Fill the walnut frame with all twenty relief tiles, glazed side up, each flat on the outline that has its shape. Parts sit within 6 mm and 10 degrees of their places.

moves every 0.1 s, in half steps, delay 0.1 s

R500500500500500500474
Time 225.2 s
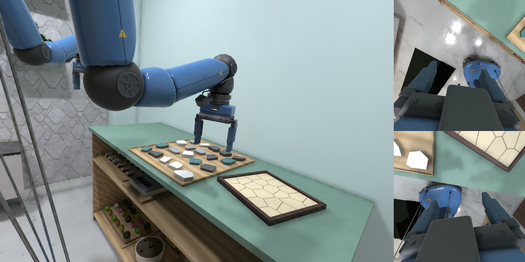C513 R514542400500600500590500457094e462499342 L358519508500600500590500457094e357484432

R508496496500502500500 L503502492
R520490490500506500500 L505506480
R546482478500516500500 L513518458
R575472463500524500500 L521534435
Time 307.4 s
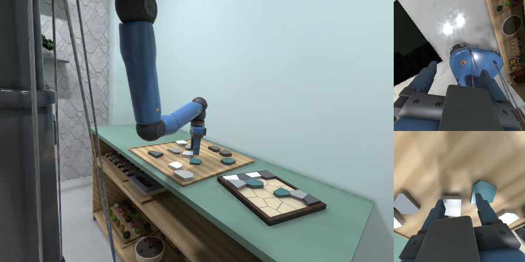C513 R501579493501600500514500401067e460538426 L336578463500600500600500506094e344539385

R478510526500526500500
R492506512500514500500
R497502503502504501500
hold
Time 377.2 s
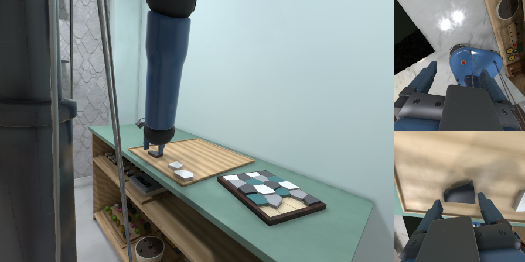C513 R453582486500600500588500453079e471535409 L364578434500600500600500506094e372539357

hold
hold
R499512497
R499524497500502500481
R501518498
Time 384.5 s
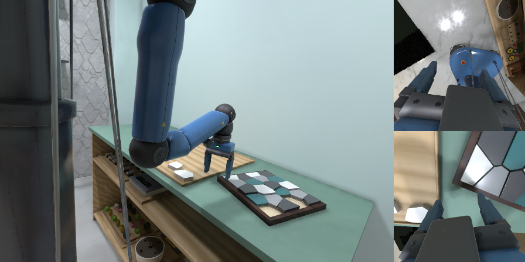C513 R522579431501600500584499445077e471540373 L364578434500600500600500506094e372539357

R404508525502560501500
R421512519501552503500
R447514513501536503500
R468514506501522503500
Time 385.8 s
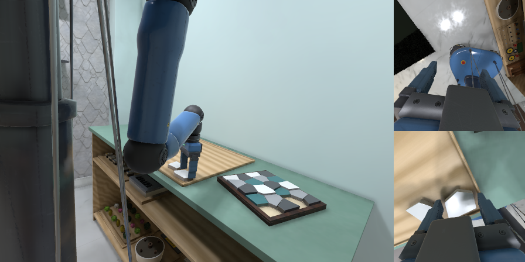C513 R497584438500600500542500409077e472538363 L364578434500600500600500506094e372539357

hold
hold
hold
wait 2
R500484500
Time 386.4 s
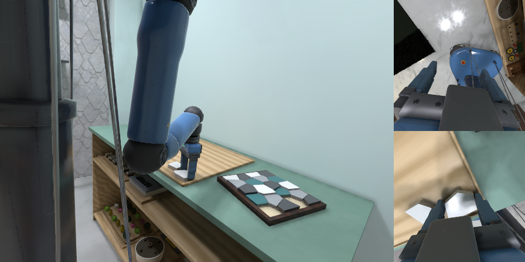C513 R497585438500600500542500409067e472538363 L364578434500600500600500506094e372539357

R502466501
R515460501
R532464499
R562478499
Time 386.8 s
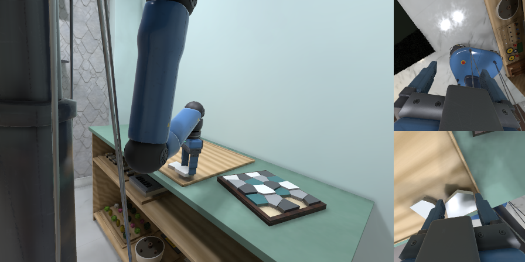C513 R498579438500600500542500409067e472539364 L364578434500600500600500506094e372539357

R591494496500502500500
R609500492500504500500
R620500485
R624498479499502497500
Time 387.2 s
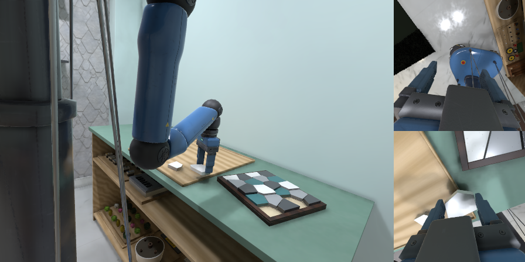C513 R516576437499600501541501409067e473540374 L364578434500600500600500506094e372539357

R626498473499504497500
R628500467
R629500461498502499500
R627498454498502499500
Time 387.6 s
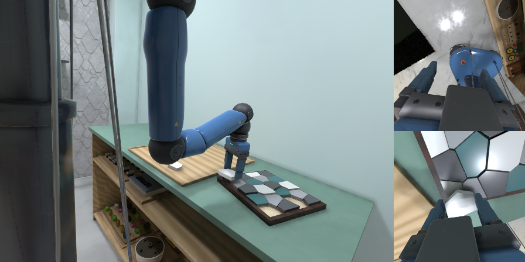C513 R544576432499600501539501408067e483540385 L364578434500600500600500506094e372539357

R628498446499504497500
R628498439
R623498435501502498500
R608498436500502500500
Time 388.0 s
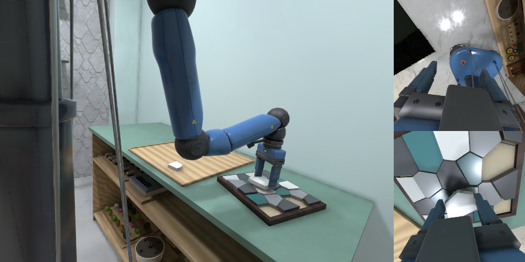C513 R572576420500600500537500407067e500537390 L364578434500600500600500506094e372539357

R588500442
R562502458499502497500
R537502475
R515500488
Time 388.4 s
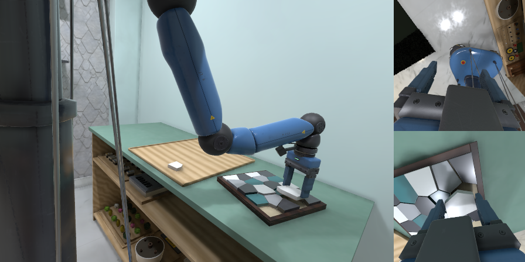C513 R591577408500600500536501407067e515532389 L364578434500600500600500506094e372539357

hold
R500500500
hold
R500500500
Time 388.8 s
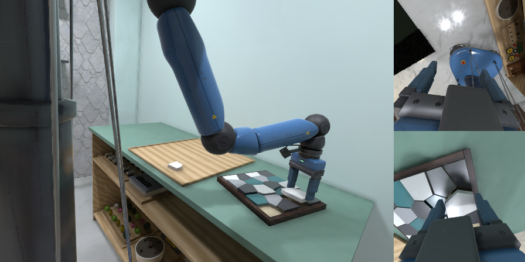C513 R593577407500600500536500407067e516531389 L364578434500600500600500506094e372539357

R500506500
R500512500500502500500
R498516499
R498516499
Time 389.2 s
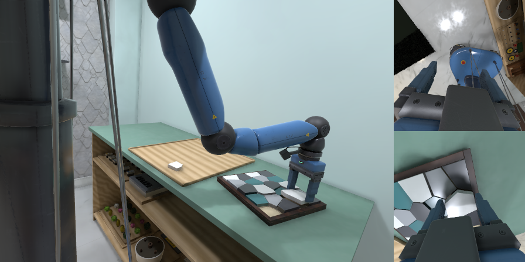C513 R593579407500600500535500406067e516531389 L364578434500600500600500506094e372539357

R500508500
hold
hold
hold
R500504500
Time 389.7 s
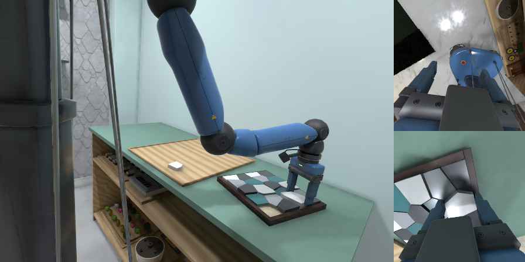C513 R593581407500600500535500406067e516531389 L364578434500600500600500506094e372539357

R500510500
hold
hold
hold
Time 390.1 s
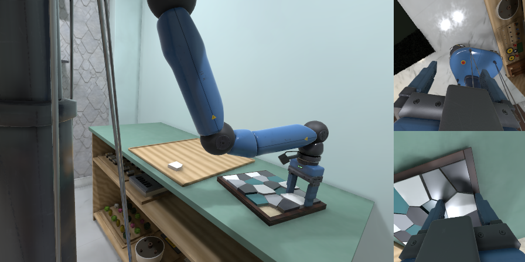C513 R593582407500600500535500406067e515531389 L364578434500600500600500506094e372539357

hold
hold
R498498499
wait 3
R500500500
R500504500500498500510
R500502500500498500504
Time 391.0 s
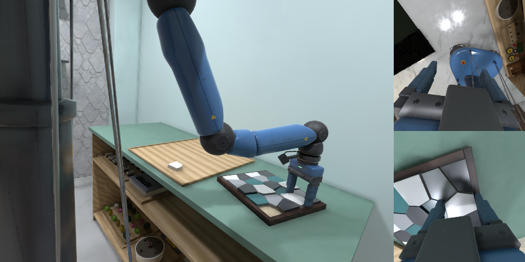C513 R593582406500600500535500406067e515532389 L364578434500600500600500506094e372539357

R500500500
hold
hold
hold
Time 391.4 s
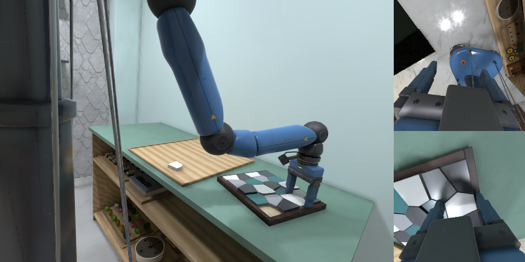C513 R593583407500600500536500407071e515532389 L364578434500600500600500506094e372538357

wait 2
R500490500
R497482501
R485480507500496500500
R465484515499488502503
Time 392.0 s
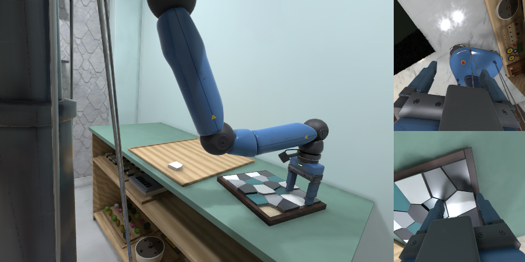C513 R593580407500600500536500407071e515532389 L364578434500600500600500506094e372539357

R432490529500476500500
R404498544500466500500
R386500551500460500500
R379500554499456502500
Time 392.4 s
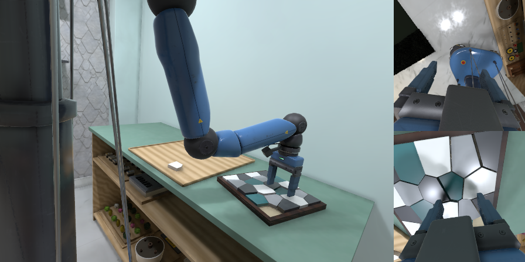C513 R576579414500600500554500416074e504536389 L364578434500600500600500506094e372539357

R376502556499454502500
R379502554502456501500
R379500554501456503500
R376500556499456502500
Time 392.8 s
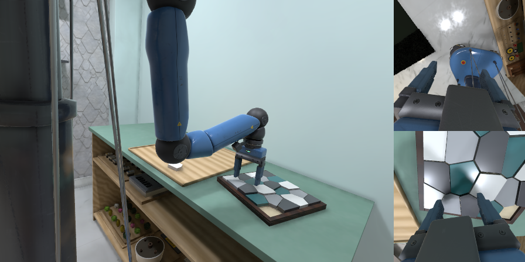C513 R549579426501600500579499439074e485540385 L364578434500600500600500506094e372539357

R376500556499456502500
R378500556501456503500
R378502556501456503500
R376502556502456501500
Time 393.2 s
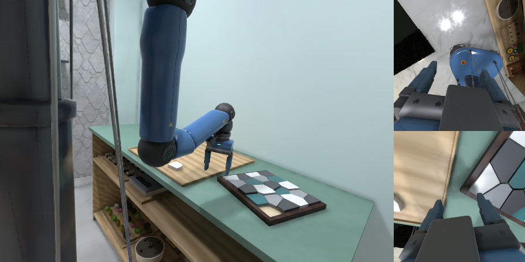C513 R522578438500600499595499468074e475540378 L364578434500600500600500506094e372539357

R378500556502456501500
R381502555501456503500
R393508551501460503500
R409512542501466503500
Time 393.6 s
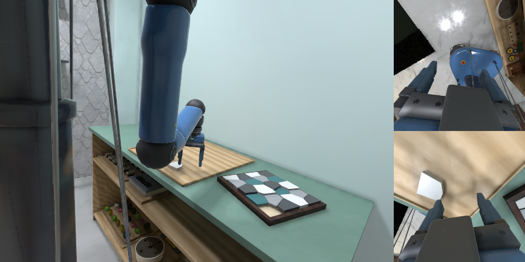C513 R495579450501600500600499501074e476540375 L364578434500600500600500506094e372539357

R434512530499478502500
R461512520499486502500
R483508511
hold
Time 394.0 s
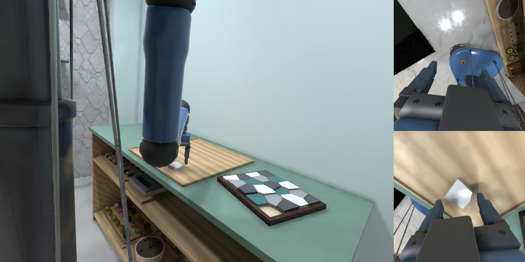C513 R483581455500600499599500517074e477540378 L364578434500600500600500506094e372539357

hold
hold
R500512500
R500520500500500500481
R501514498
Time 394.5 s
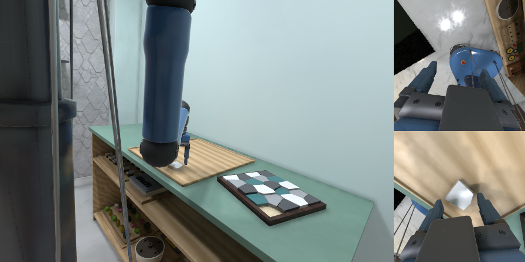C513 R483583456500600499599500517074e477540378 L364578434500600500600500506094e372539357

R500504500
hold
hold
hold
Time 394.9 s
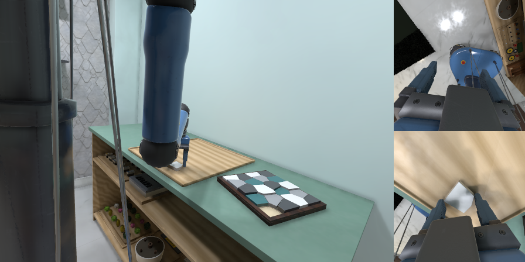C513 R483585455500600499599500517064e477540377 L364578434500600500600500506094e372539357

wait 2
R500484500
R503468499
R512460496502496501500
R529464489500490500500
